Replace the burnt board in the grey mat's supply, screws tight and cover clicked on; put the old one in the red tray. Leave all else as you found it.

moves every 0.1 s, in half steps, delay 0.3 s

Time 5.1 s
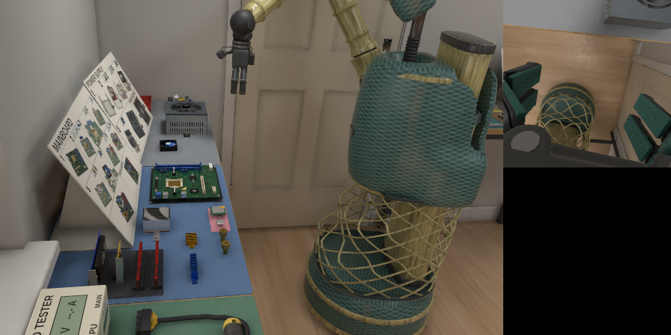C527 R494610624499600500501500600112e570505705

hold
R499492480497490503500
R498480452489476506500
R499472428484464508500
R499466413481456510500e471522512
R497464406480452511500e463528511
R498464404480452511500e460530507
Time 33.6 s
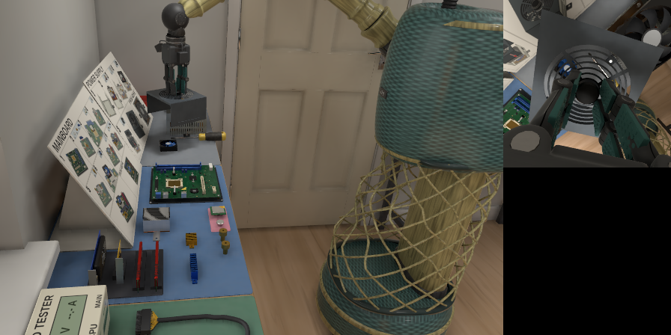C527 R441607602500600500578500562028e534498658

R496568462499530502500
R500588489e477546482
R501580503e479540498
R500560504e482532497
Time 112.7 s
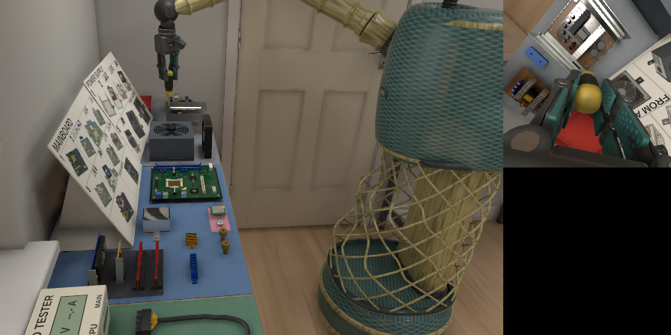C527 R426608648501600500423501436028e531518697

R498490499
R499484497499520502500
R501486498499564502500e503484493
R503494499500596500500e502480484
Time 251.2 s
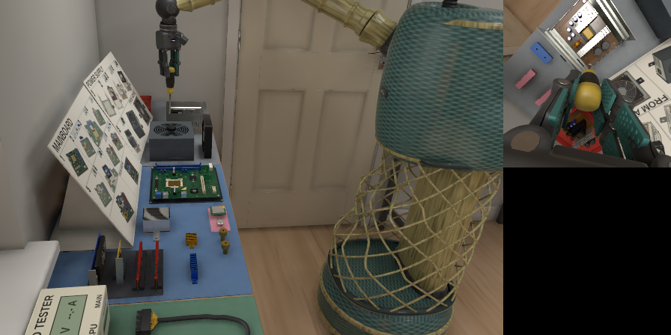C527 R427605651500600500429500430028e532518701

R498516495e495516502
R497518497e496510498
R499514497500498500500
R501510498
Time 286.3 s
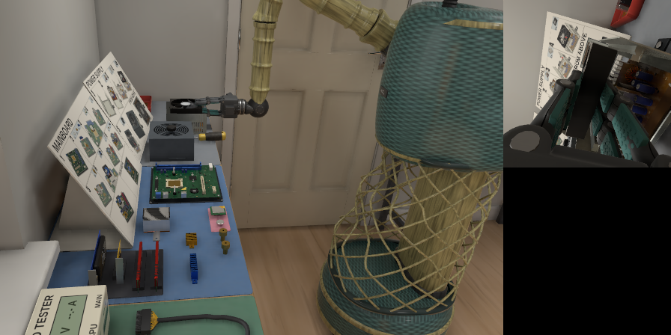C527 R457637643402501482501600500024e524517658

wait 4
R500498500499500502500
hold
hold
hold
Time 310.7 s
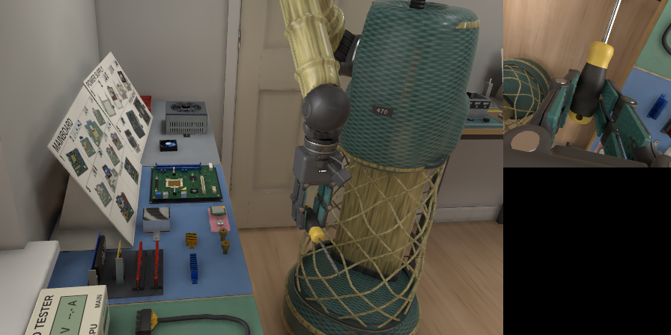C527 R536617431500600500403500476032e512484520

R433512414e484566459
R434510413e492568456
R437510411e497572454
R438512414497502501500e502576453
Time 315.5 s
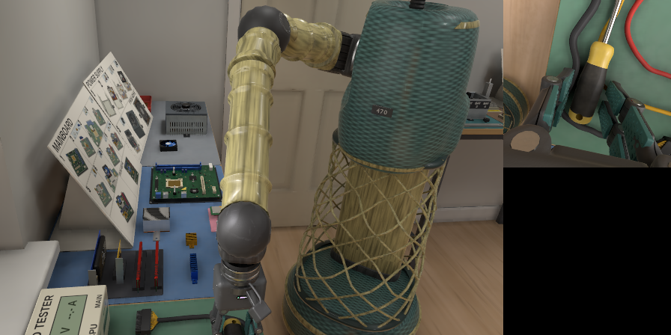C527 R503652384500600500402500479046e508539491

R500400500
R500396500
R502398501e498450521
R502414501
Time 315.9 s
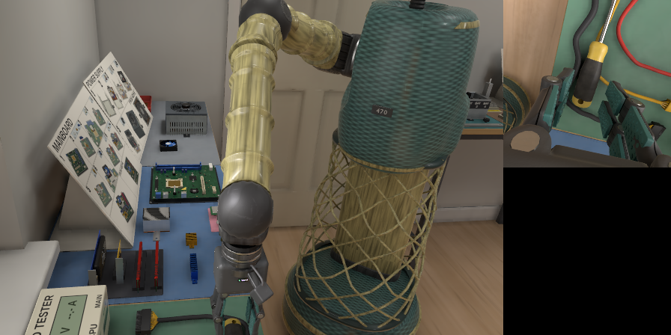C527 R503640384499600500402499479046e508531493

R500434500
R501466498
R501490498
hold
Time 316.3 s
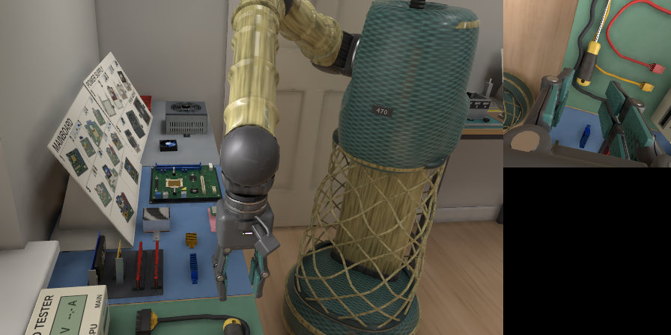C527 R502618385499600500402499479046e508520497

hold
hold
hold
hold
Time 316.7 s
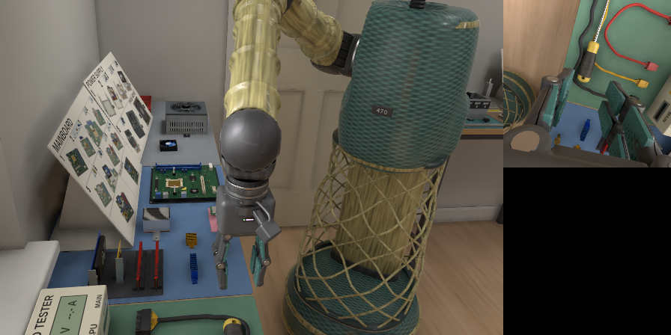C527 R502614384500600500402500479046e509518498

hold
hold
hold
hold
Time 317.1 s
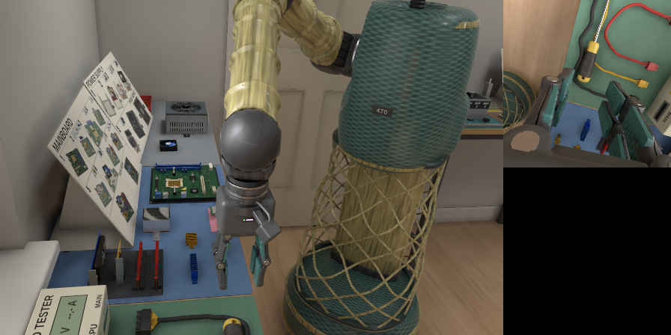C527 R502614384500600500402500479046e509518498

hold
hold
hold
hold
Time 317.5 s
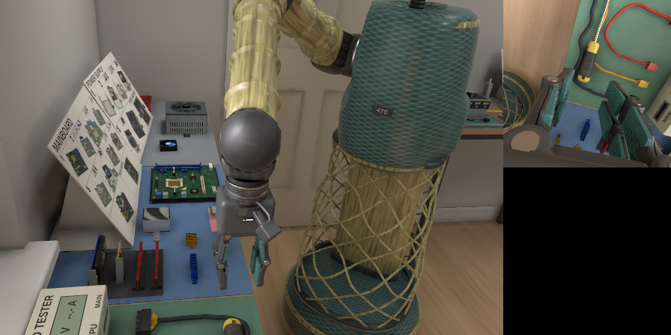C527 R502614384500600500402500479046e509518498

done
